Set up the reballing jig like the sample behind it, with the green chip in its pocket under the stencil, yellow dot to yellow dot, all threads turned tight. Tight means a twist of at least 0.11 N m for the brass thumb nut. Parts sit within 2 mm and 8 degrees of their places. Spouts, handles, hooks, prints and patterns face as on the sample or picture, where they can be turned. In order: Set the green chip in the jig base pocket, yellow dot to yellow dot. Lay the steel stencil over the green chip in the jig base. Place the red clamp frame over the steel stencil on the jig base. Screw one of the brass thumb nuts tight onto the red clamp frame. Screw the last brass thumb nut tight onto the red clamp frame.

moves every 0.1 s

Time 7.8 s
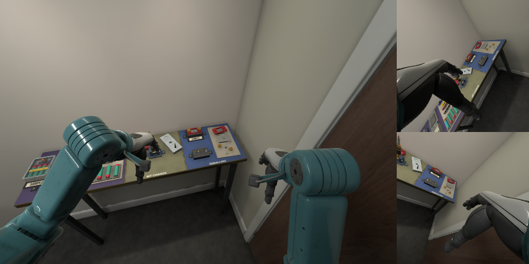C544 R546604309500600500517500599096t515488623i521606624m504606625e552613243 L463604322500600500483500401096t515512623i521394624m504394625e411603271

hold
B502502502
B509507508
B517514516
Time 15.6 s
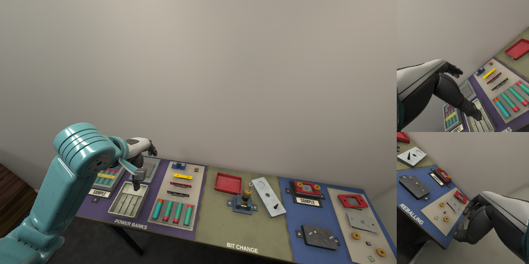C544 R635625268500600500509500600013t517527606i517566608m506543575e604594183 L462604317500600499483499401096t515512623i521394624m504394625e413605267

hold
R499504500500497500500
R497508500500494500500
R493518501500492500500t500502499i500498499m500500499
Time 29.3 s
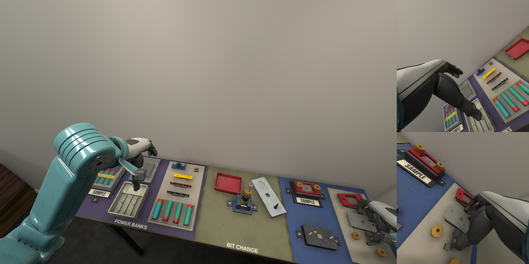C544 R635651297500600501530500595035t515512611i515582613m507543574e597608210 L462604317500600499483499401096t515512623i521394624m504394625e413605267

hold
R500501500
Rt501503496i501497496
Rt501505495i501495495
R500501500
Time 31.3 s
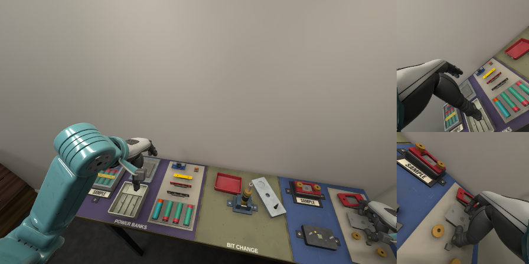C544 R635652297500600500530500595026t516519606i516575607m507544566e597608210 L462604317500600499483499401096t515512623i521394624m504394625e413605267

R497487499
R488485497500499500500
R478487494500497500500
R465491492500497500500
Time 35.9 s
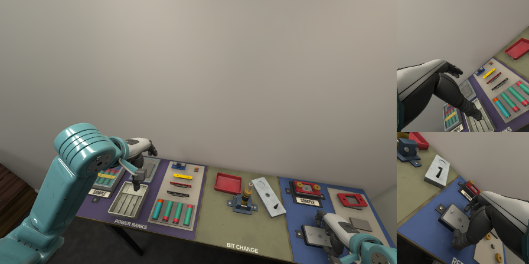C544 R594649287500600500518500598036t515512612i515582613m507544572e578612193 L462604317500600499483499401096t515512623i521394624m504394625e413605267

R500488500
R500485501
R500486500
R500490500
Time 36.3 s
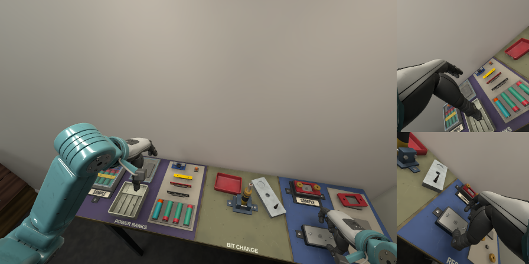C544 R594643287500600500518500598036t515512612i515582613m507543574e579612194 L462604317500600499483499401096t515512623i521394624m504394625e413605267

R500494500
hold
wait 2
Rt500499501i500501501m500500501
Rt501495506i501507507m499501512
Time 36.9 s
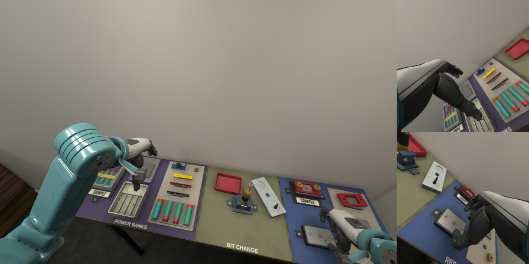C544 R594642287500600500518500598036t515511612i515582614m507543574e580612194 L462604317500600499483499401096t515512623i521394624m504394625e413605267

Rt501487510i503515511m498511532
Rt499482509i505519508m499539546
Rt499483504i507514503m501559536
Rt500490501i506506500m502544516
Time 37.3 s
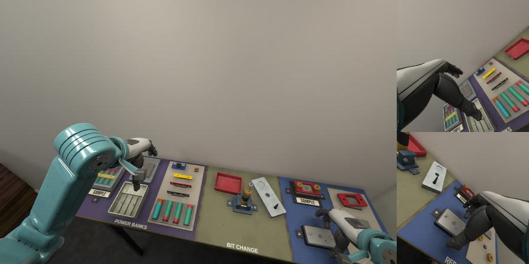C544 R594642287500600500518500598084t515493623i520604624m505579623e580612194 L462604317500600499483499401096t515512623i521394624m504394625e413605267

Ri504502500m501525502
Rt500498500m500510499
Rm500506500
hold
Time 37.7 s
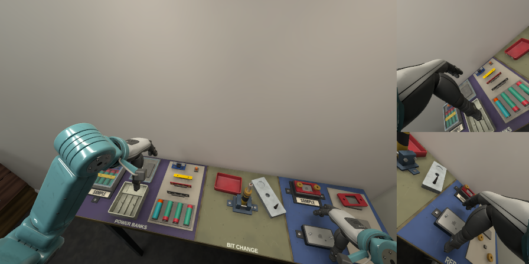C544 R594642287500600500518500598096t515488623i524606624m506605625e580612194 L462604317500600499483499401096t515512623i521394624m504394625e413605267

hold
R504499503500499500500
R510499506500498500500t500503501i500494501m500497500
R522498513500497500500t500508501i500488501m500492500
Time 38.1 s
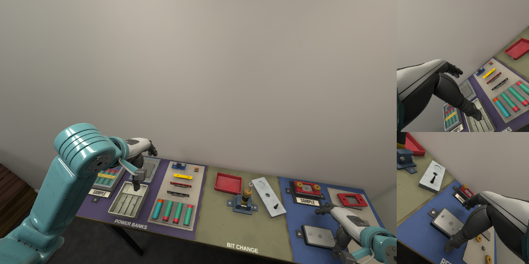C544 R597641288500600500516500599096t515489624i524601625m506604625e582611195 L462604317500600499483499401096t515512623i521394624m504394625e413605267

R534498520500496500500t500511501i500486501m500488500
R543498525500496500500t500512500i500488500m500488500
R548499528500496500500t500512500i500488500m500488500
R549499529500496500500t500512500i500496500m500488500e529489534
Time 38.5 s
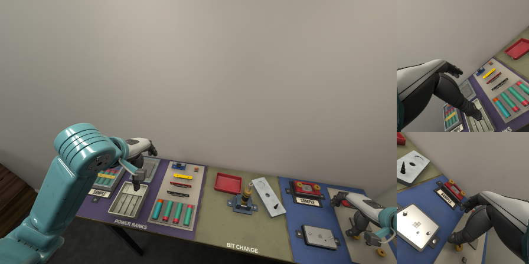C544 R615641299500600500510500600067t515505624i524585625m506589625e595608206 L462604317500600499483499401096t515512623i521394624m504394625e413605267

R549499529500496500500t500506500i500495500m500494500e526488536
R546500527500496500500t500505500m500495500
R542500524501496500500t500503500i500498500m500498500
R532500519501496500500t500513499i499494500m500493499
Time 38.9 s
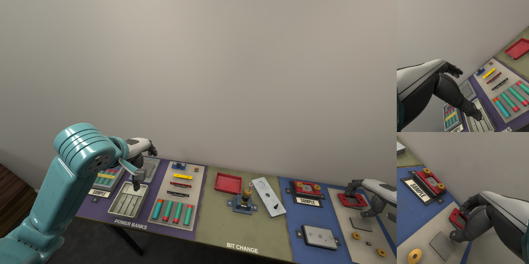C544 R634641310499600500504500600055t515512624i524582625m506582625e605602221 L462604317500600499483499401096t515512623i521394624m504394625e413605267

R522500513500497500500t500501500i500499500m500499500
R513500507500498499500t500499500
R506500504500498499500m500502500
R502500501t500498500
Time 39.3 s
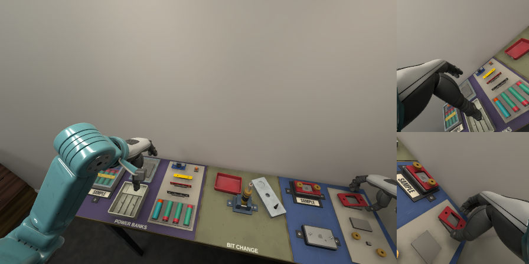C544 R639641313500600500500500600053t515513624i524581625m506581625e608599227 L462604317500600499483499401096t515512623i521394624m504394625e413605267

hold
hold
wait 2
R499502501
R498503502500501500500
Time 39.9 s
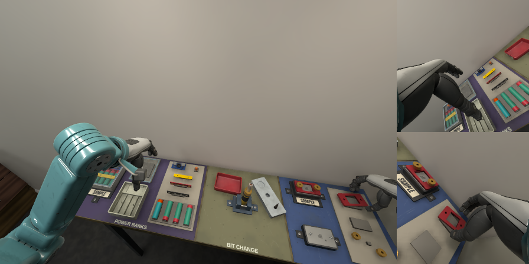C544 R639641313500600500500500600053t515513624i524581625m506581625e608599227 L462604317500600499483499401096t515512623i521394624m504394625e413605267

R497506504
R497509505500502500500
R497511504
R498511502
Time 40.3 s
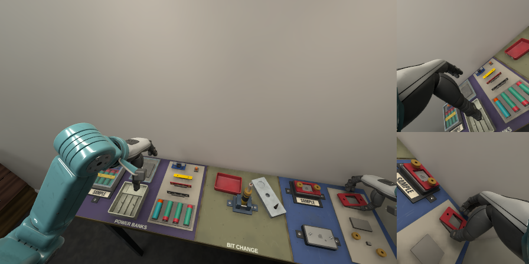C544 R638644315500600500502500600053t515513624i524581625m506581625e607600228 L462604317500600499483499401096t515512623i521394624m504394625e413605267

R499509501
R500508501
R500506500
R500503500
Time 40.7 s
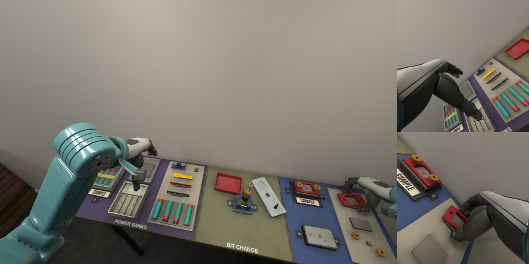C544 R638648315500600500502500600053t515513624i524581625m506581625e606600229 L462604317500600499483499401096t515512623i521394624m504394625e413605267

hold
hold
Rt500503500i500497500m500498500
Rt500505500i500495500m500495500
Rt500505500i500495500
